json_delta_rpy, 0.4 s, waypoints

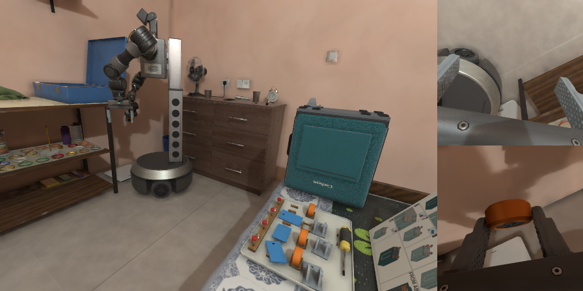R 363 -453 539, 34 -55 -76, -85 -53 0, 49. L 199 541 719, 0 -1 -100, 100 4 0, 110. Base. Camera -111 1795 959, -22 -93 -29, -98 21 6

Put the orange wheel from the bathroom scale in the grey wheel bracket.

{"right": {"position": {"x": -0.7, "y": -1.9, "z": -0.4}, "rotation": {"roll": 0.1, "pitch": 0.0, "yaw": 0.1}, "grip": 0.35}, "left": {"position": {"x": 1.8, "y": -1.4, "z": 0.9}, "rotation": {"roll": 0.1, "pitch": 0.1, "yaw": 0.0}}, "base": {"forward": 0.1, "left": 0.0, "turn_left": -10.0}}
